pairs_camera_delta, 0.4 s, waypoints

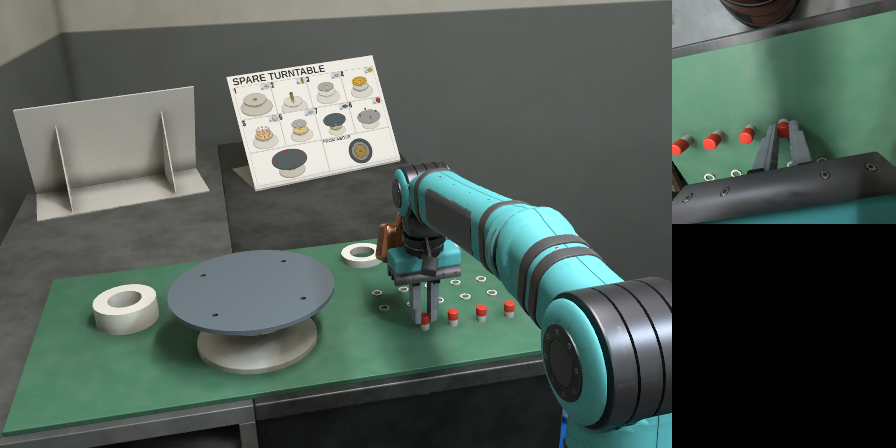R 148 151 1276, 5 91 41, -97 14 -19, 16. Camera 701, -5 -91 -41

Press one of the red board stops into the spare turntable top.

position x=-1 y=-18 z=-8 rotation rx=+0.1 ry=+0.0 rz=+0.0 grip=-16
